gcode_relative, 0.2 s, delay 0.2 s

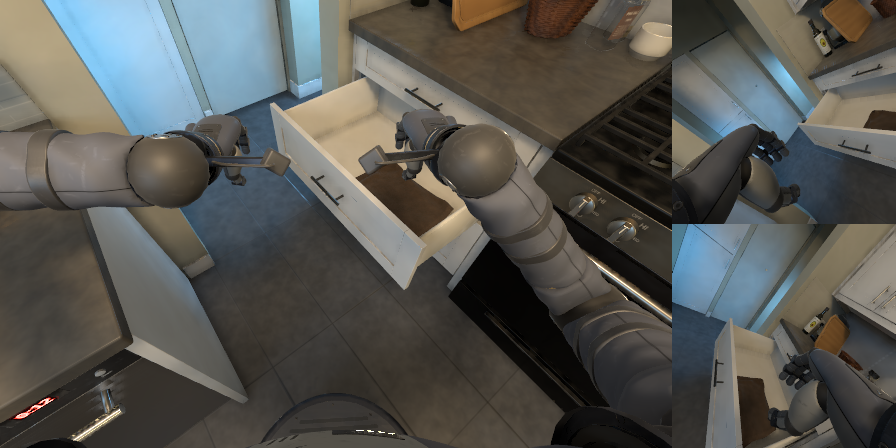R 519 -143 1026, 34 0 -94, 94 0 34, 42, tips 15 19 125, 21 76 125, 4 75 125, -13 76 122, -28 78 109. L 520 136 1027, 35 0 -94, -94 -1 -35, 42, tips 15 -18 124, 21 -75 125, 4 -75 126, -13 -76 122, -28 -77 109. Base. Camera 123 -4 1396, 58 -3 -81, -5 -100 0

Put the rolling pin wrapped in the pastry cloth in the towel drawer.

T1 G91 G1 X0.0 Y0.0 Z0.0 A0.0 B0.0 C0.0 S41.9
T2 G91 G1 X0.0 Y0.0 Z0.0 A0.0 B0.0 C0.0 S42.0
M100 (base) -59.7 0.0 0.1
